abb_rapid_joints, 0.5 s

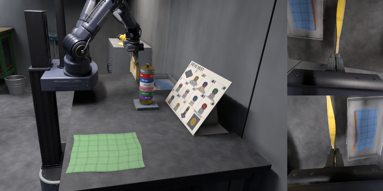R joints -31 48 9 92 -34 52 -30, 448 61 202, 12 0 -99, 99 1 12, 2. L joints 5 24 4 111 -33 42 -69, 448 247 203, 12 0 -99, -99 -1 -12, 2. Torso joints 573. Base. Camera 141 -1441 552, 22 90 -37, 97 -22 5
T_ROB_R: MoveAbsJ [-31.1,48.3,8.7,92.4,-34.4,51.8,-29.8], vmax, fine, tool0;
T_ROB_R: g_MoveTo 2.5;
T_ROB_L: MoveAbsJ [5.0,23.8,3.7,110.6,-32.8,42.5,-68.8], vmax, fine, tool0;
T_ROB_L: g_MoveTo 2.5;
Set_torso [573.4];
Set_base [0.0,0.0,0.0];

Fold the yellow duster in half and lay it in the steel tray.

T_ROB_R: MoveAbsJ [-25.2,47.8,6.1,89.0,-38.2,48.6,-36.1], vmax, fine, tool0;
T_ROB_R: g_MoveTo 0.0;
T_ROB_L: MoveAbsJ [-1.6,32.0,3.4,101.4,-35.8,40.9,-61.1], vmax, fine, tool0;
T_ROB_L: g_MoveTo 0.0;
